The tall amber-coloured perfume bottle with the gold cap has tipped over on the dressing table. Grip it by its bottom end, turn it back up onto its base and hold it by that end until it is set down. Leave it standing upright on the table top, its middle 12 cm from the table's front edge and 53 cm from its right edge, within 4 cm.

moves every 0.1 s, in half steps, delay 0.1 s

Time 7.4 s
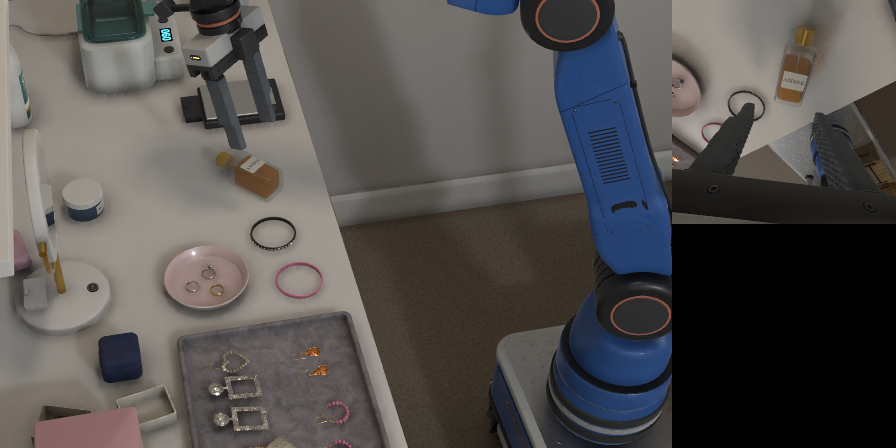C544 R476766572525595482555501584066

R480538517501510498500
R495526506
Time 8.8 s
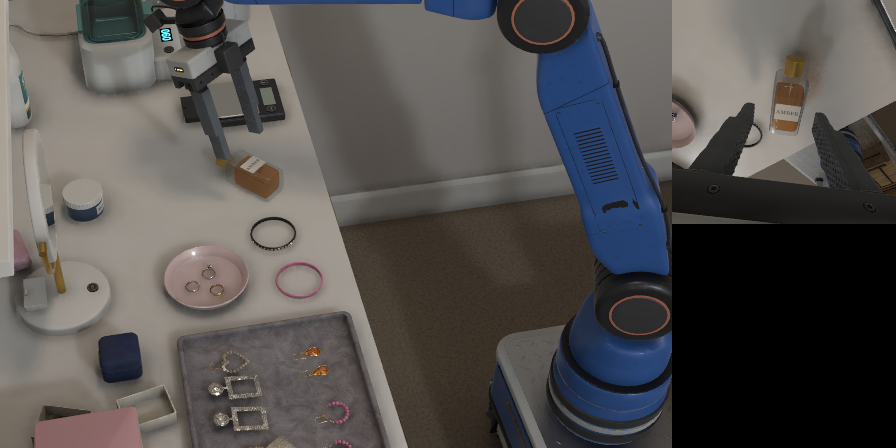C544 R473773574525595482559500581066

R524530488496500495500
R529538484493500492500
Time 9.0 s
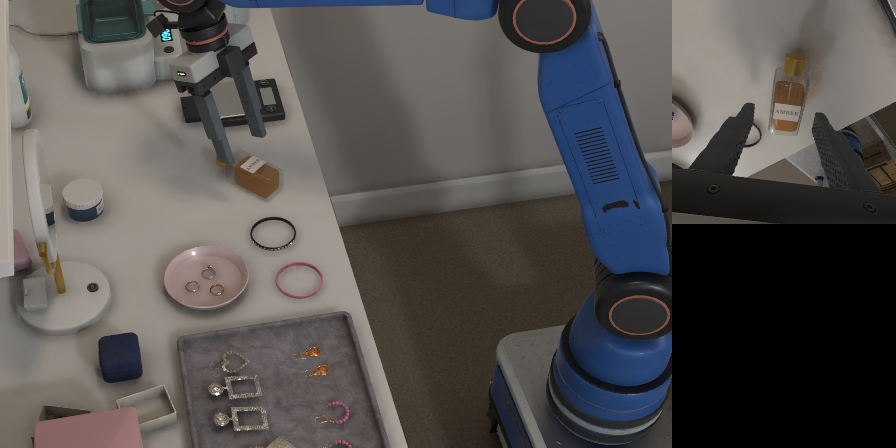C544 R475776573527594481559500581066

R532542483493498492500
R529542484494498490500
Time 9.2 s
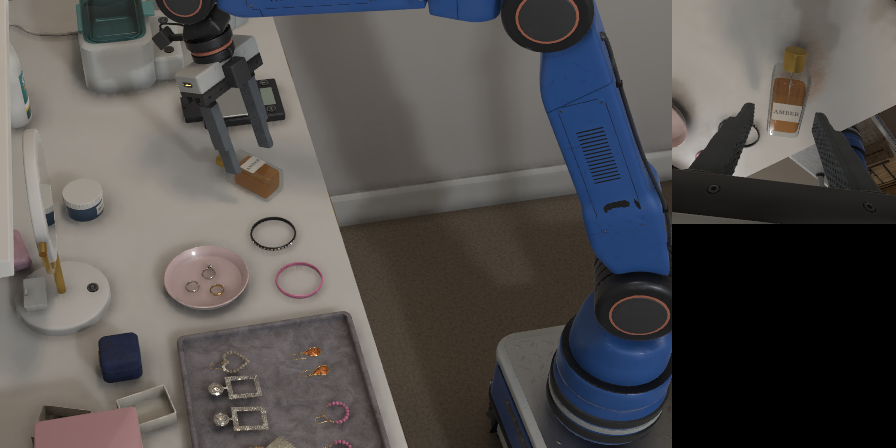C544 R478781572530593478559500581066

R524534485495500493500
R517530489496500495485
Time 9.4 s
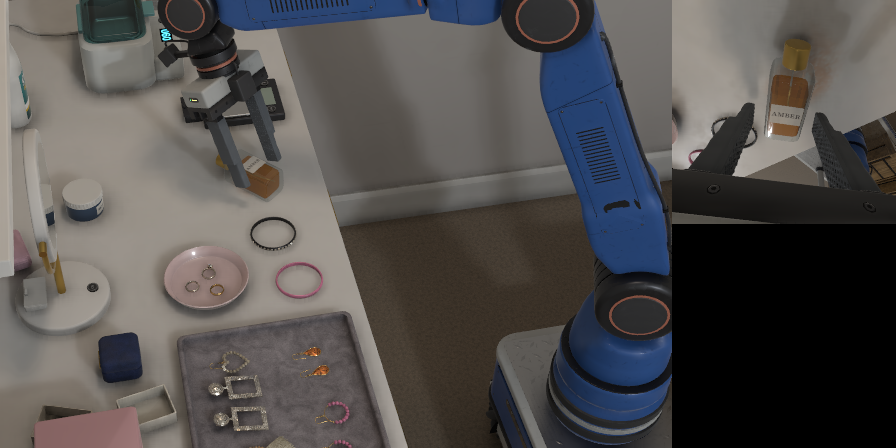C544 R481786570533591476558500581066

R513518493
R506510497
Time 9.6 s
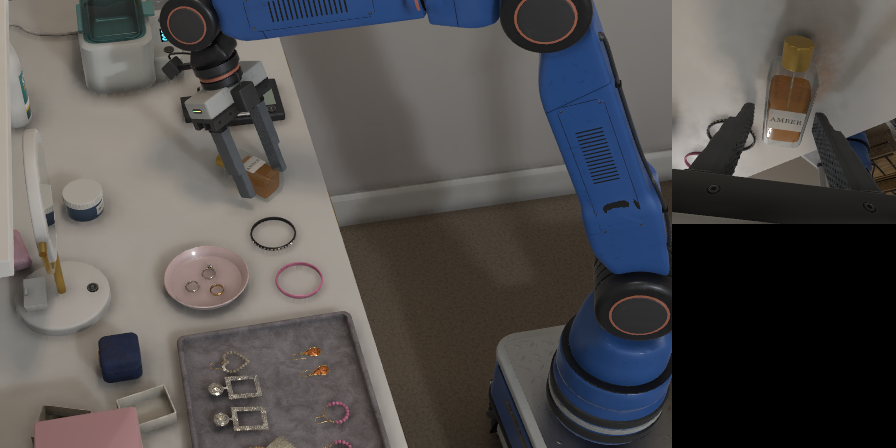C544 R483789569534590475558500581066

hold
hold
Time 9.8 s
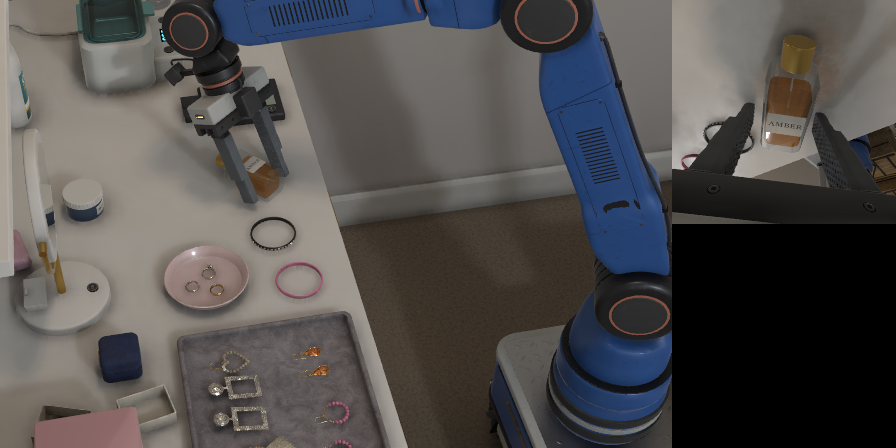C544 R483790569534591475558501581058

R503496499500500500460
R503496499500500500460
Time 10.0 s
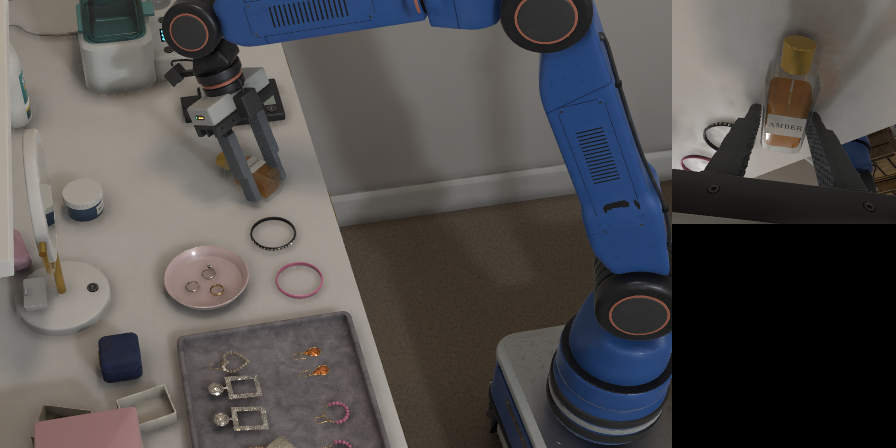C544 R483790569534591475558501581043

R503496499500500500490
R501496498500500500490
R501496498500500500490
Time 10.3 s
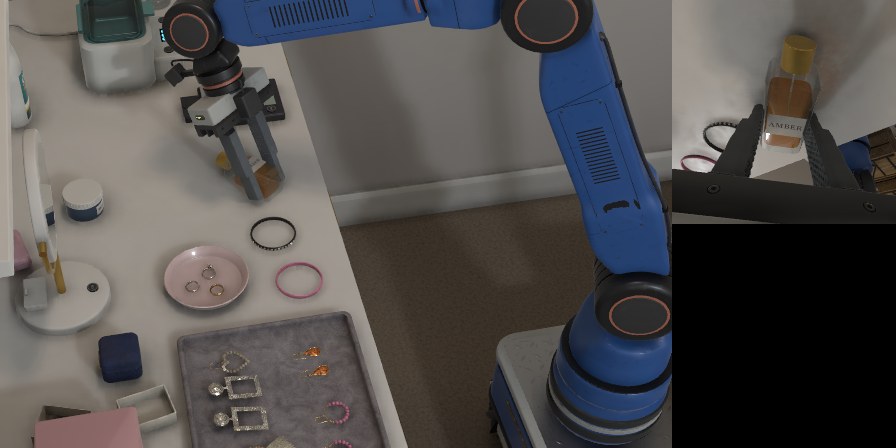C544 R483790569534591475558501581044

hold
hold
R503496499
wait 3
R503494499
R501490498501498503500
R499482502502494510500
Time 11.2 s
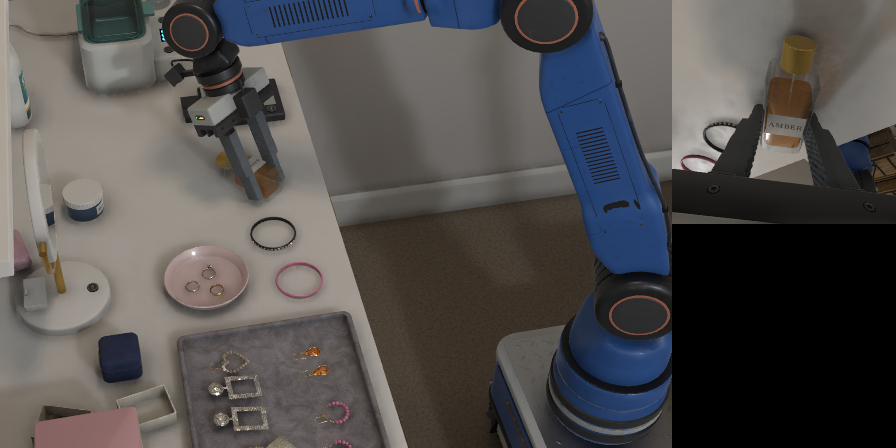C544 R483790569534591475558501581044

R496478503501492519500
R495476504502488526500
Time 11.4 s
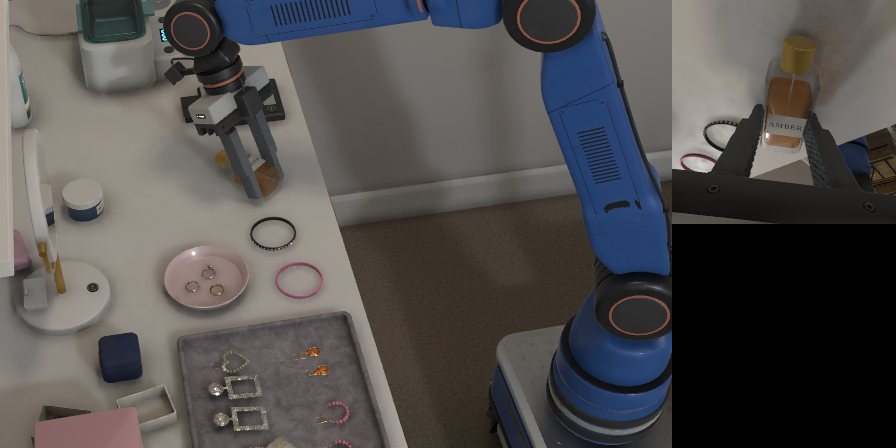C544 R483789569531592476556503583044

R494474508503484529500
R490474511504484531500
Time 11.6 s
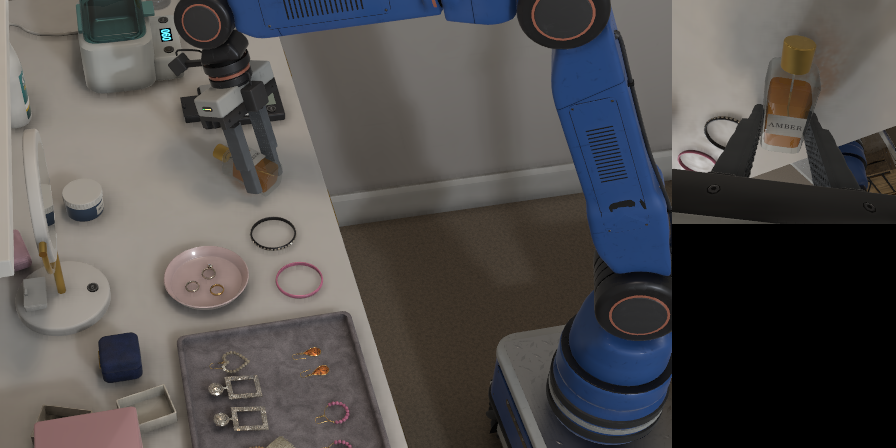C544 R482787570523595478551508586044

R491478513504486531500
R493478514504484531500
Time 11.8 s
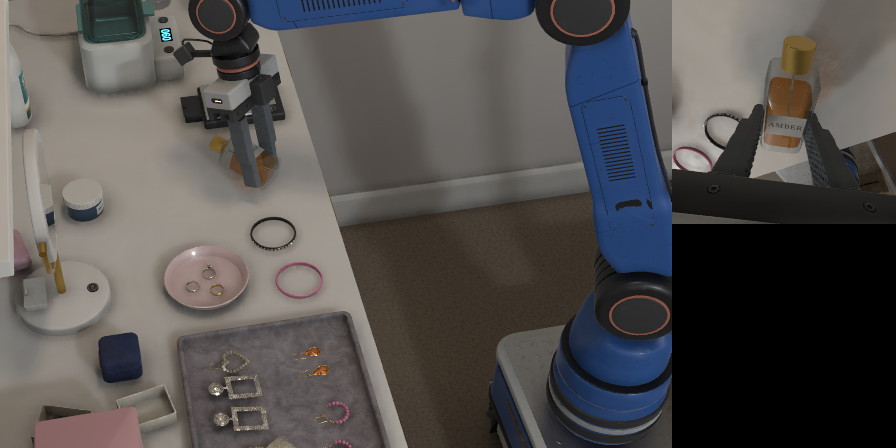C544 R481785571513597480545512589044

R490480515504484531500
R489482517504484531500
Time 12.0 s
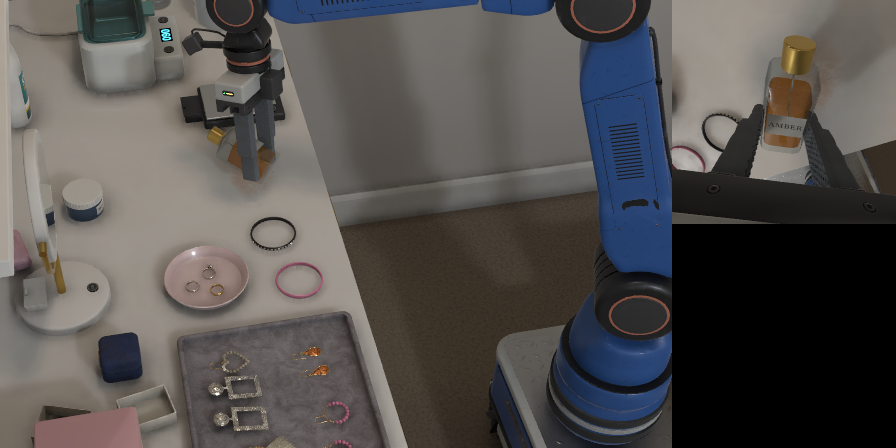C544 R480783573503598482537516591044

R491484518501484532500
R491484518501484532500
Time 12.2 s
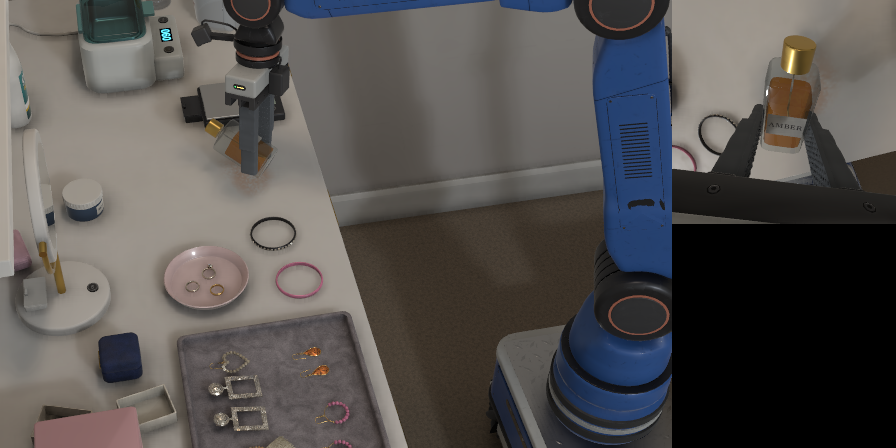C544 R478782575490598482528520594044

R490486519504484531500
R490488519504484531500
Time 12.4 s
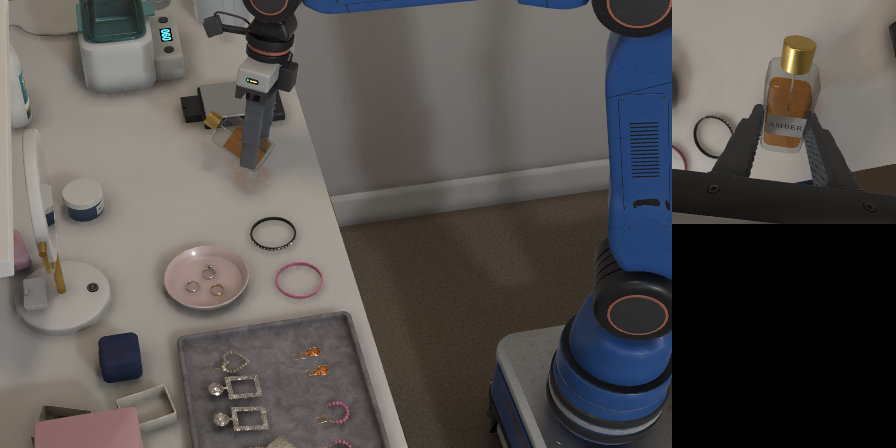C544 R477781577482597482521522595044

R490490519504484531500
R490492519504484531500
